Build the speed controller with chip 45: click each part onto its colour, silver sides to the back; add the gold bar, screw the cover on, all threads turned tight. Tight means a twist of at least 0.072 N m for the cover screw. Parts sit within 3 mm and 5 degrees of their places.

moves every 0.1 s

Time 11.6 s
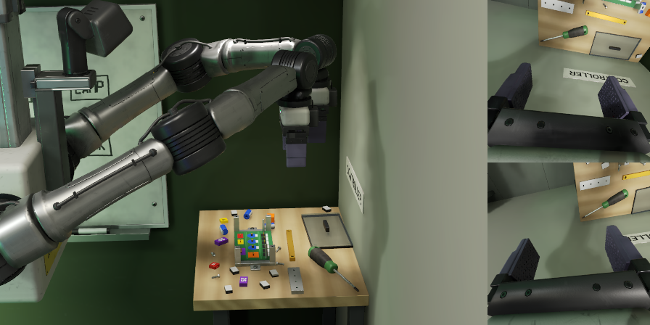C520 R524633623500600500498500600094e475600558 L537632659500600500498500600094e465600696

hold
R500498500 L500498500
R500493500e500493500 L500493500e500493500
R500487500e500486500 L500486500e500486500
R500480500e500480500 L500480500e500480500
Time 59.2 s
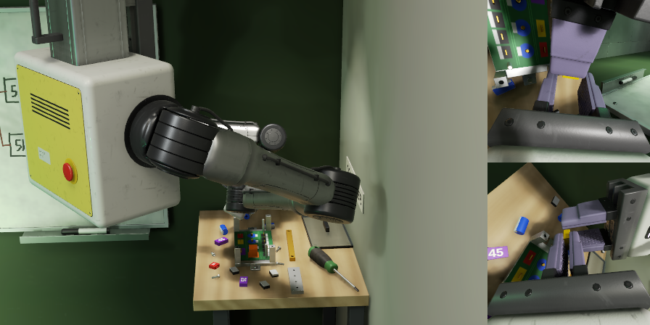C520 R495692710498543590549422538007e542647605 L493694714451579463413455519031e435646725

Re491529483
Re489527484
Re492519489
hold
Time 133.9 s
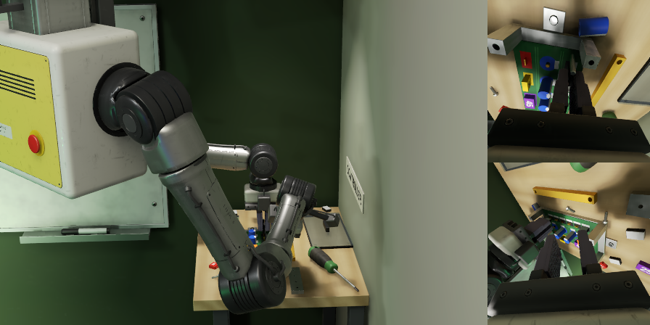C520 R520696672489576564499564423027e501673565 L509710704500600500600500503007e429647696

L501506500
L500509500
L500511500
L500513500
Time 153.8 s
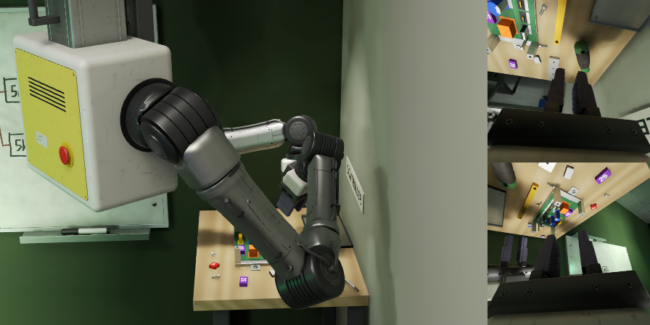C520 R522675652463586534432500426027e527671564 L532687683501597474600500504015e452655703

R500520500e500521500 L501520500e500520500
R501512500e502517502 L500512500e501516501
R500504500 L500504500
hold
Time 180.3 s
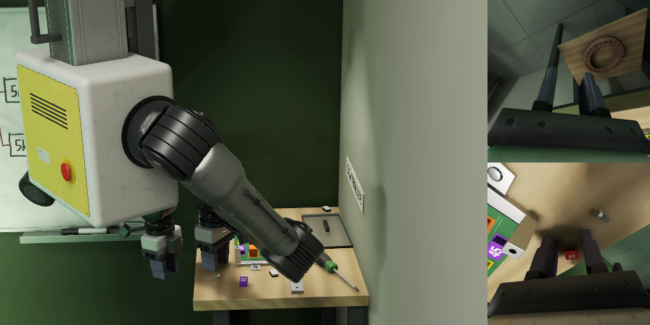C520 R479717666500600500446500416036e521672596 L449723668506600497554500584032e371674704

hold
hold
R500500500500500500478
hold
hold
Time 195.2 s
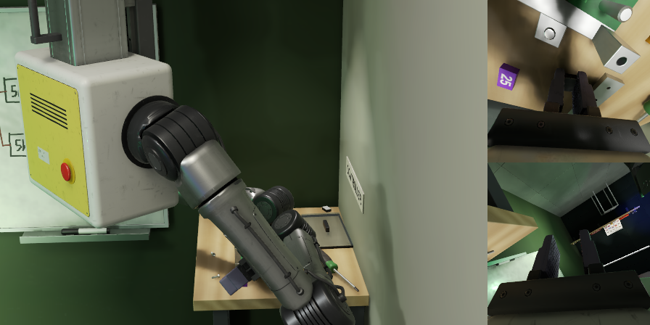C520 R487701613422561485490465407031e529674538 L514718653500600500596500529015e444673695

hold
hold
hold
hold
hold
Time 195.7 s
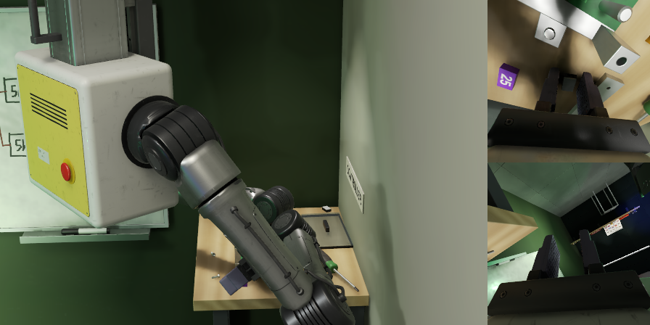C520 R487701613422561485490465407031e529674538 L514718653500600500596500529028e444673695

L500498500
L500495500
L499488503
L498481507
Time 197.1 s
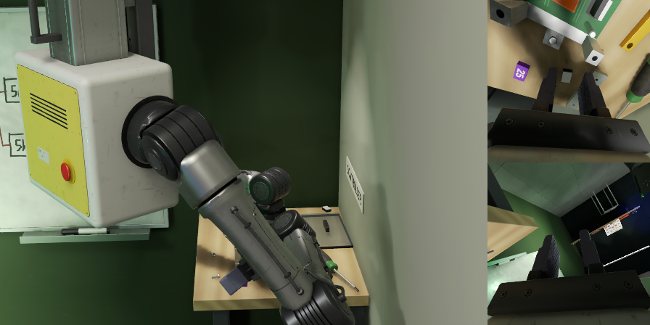C520 R487701613422561485490465407031e529674538 L512708658500600500596500529032e443670700

L500503500
L500507500
L500514500
L500517500
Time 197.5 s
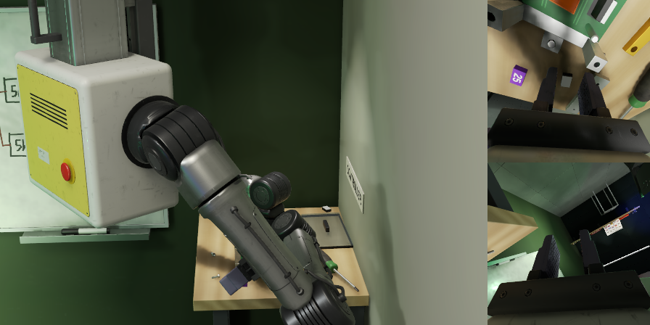C520 R487701613422561485490465407031e529674538 L512712658500600500596500529032e443670700

L500517500501501501500
L500514500
L500510500
L500506500
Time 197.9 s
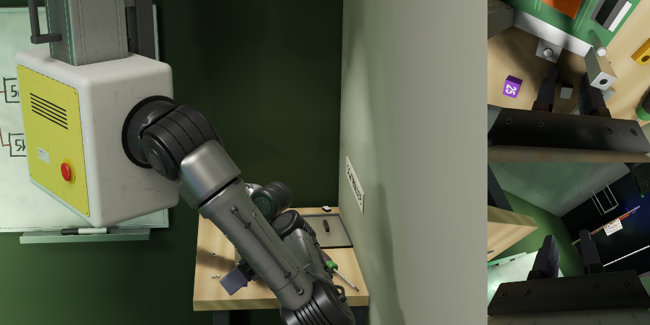C520 R487701613422561485490465407031e529674538 L513717658499600501596500528032e442672698

hold
hold
L500500500500500500478
hold
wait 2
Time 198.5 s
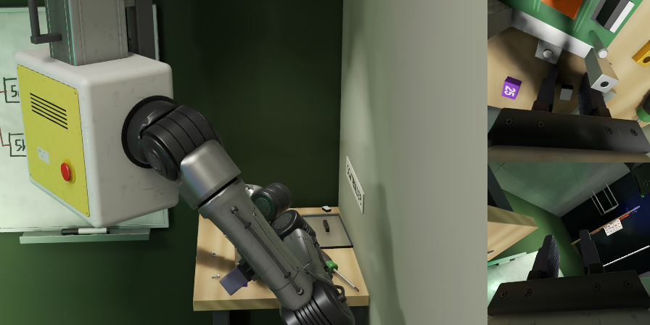C520 R487701613422561485490465407031e529674538 L513718658499600501596500528032e442672698

hold
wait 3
L500500500500500500494
hold
hold
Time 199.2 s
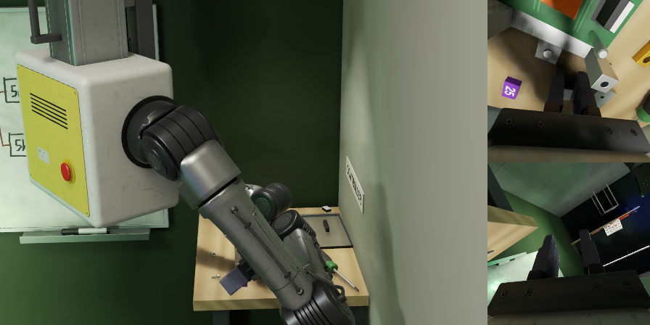C520 R487701613422561485490465407031e529674538 L513718658499600501596500528015e442672698

R501498505504501498489 L500498500
R502495512510503496500 L500495500
R504491522518506492500 L500489501499500500500
R506488531524508489500 L499483500497500500500
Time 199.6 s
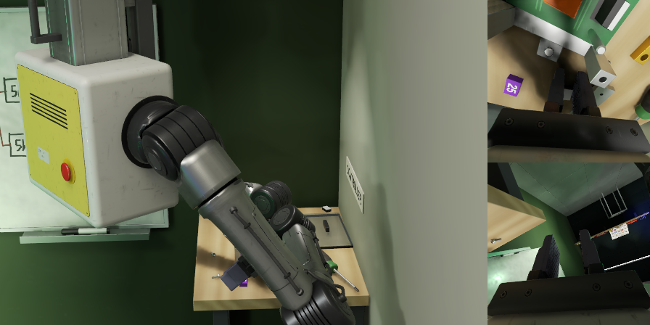C520 R488700617426567497484478404029e529674537 L512715658499600500596501528015e442671699

R507485536528508486500 L494479499492501502500
R508483538529509484500 L489479499486502504500
R508482538528509483500 L483481499478503506500
R508482538527508482500e491508504 L478483498472504507500
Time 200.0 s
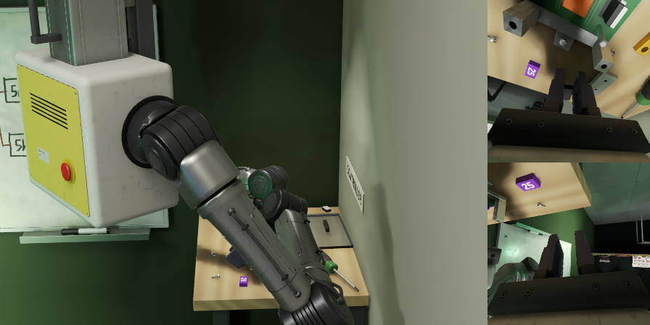C520 R492693632444576534472521406020e528675538 L508707657494598482596511524015e439671703

R508483537526508480500e488510507 L476483497468504508500
R507484534524508481500e488511508 L476482498467504508500
R506487525518506485500e490509507 L477483498468504507500
R505491517511504490500 L479483498471503506500
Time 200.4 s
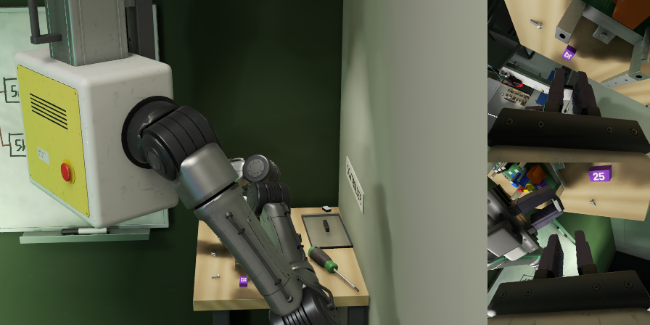C520 R495686646469572562474557422020e524679541 L498700657481579441595530509015e429674705

R503495508505502494500 L484487499478502504500
R501499502502501498500 L489492499485502503500
L495496499492501502500e496499502
hold
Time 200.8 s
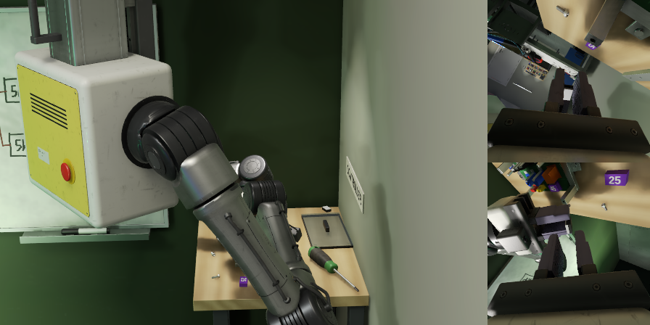C520 R496685648474570566476562425020e523679542 L493696656476561425593536499015e424675705

hold
hold
R499500500
L500500500
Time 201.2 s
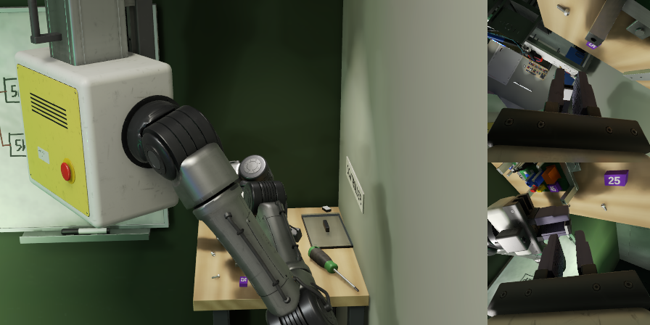C520 R496685648474570566475561425020e523679542 L494696656476561425593536499015e425675705

R499501502
R499504503
R498507506
R496509508499500500500
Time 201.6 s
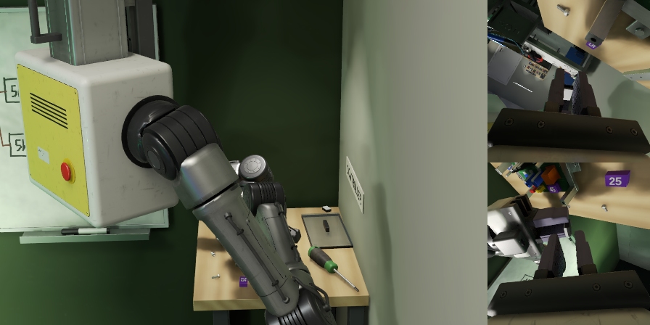C520 R495687649474570566475561425020e522680543 L494696657476561425593536499015e425675705

R496510509
R496508508
R497507506
R498505504
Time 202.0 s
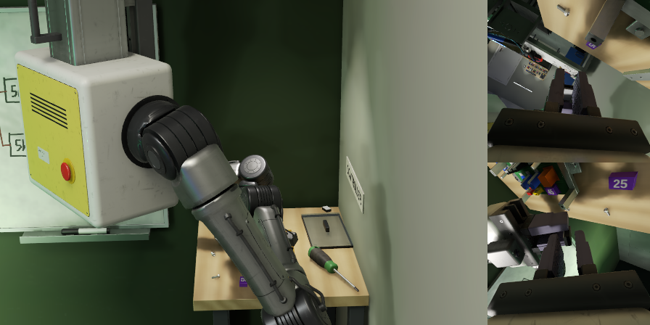C520 R494690653474571565475561424020e520682546 L494696657476561425593536499015e425675705

hold
R500501501
R500500500500499500480
hold
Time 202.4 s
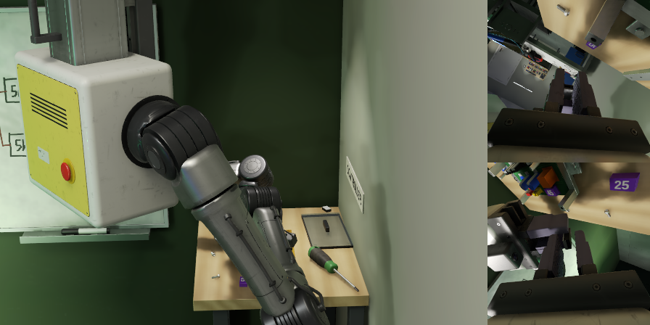C520 R494691653473571565476561424020e520682546 L494696657476561425593536499015e425675705

R501500500500500500500
hold
R500500500
hold
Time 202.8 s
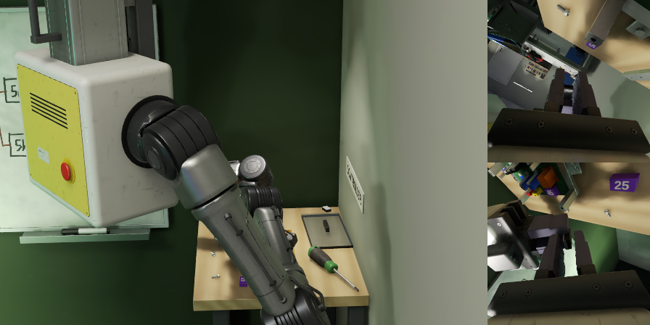C520 R494691653473571565476561424014e520682546 L494696657476561425593536499015e425675705

hold
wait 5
L500500500500500500512
hold
hold
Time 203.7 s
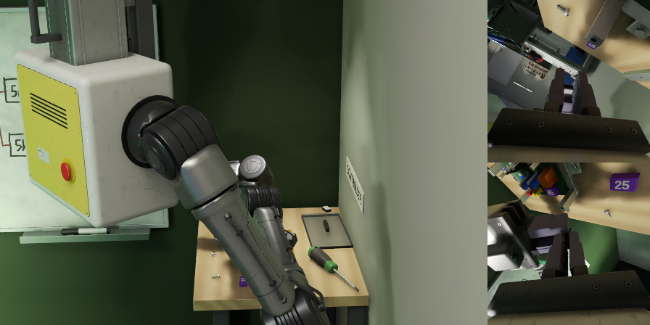C520 R494691653474571565476561424007e520682546 L493696657476561425593536499015e424675705

hold
hold
hold
L500498502
L501496505
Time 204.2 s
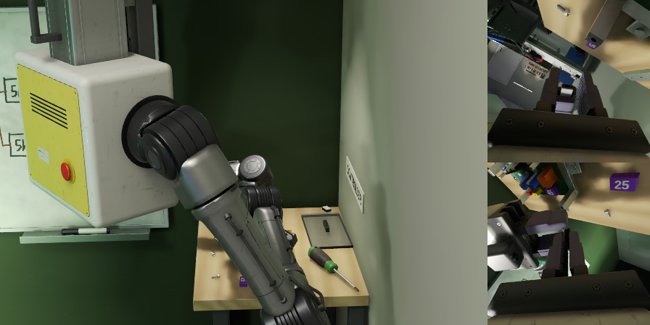C520 R494691653473571565476561424007e520682546 L493695657476561425593536499027e424675705

R501499499 L501492508
R502496497 L498489509
R503494496498502501500 L488489500e490491515
R505494498495505503500 L474493486e479495513
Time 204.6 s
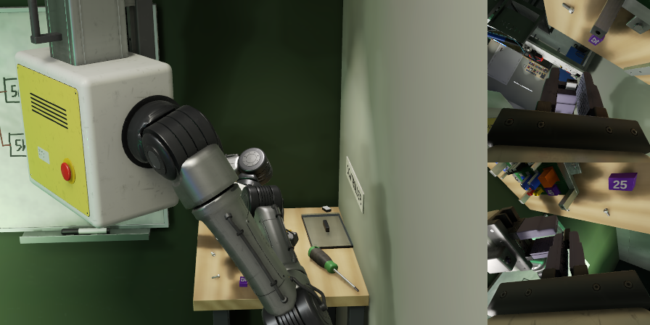C520 R495689652474571565475560424007e521681545 L492692659476562425593536499027e423672709

R507499506489510505500 L461497473e470503505
R508505516483516508500 L455499465
R519509530481525506500 L447501455
R511514529478526508500 L452501460499502500500
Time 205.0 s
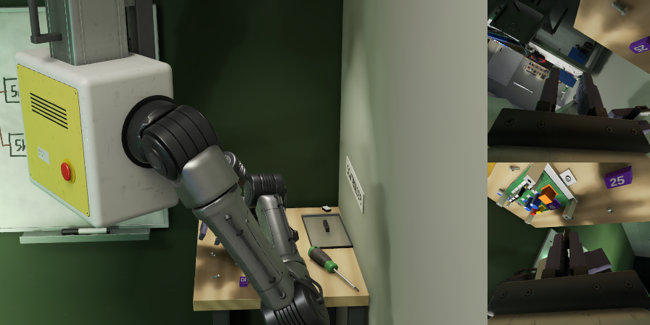C520 R498691657478581554453540421007e519683557 L475691647476562425593536500027e410675710

R510513528478527507500 L460500469
R510512527478527506500e483502549 L472499478
R511512527479528504500 L485500488
R511512527480529503500 L494500495
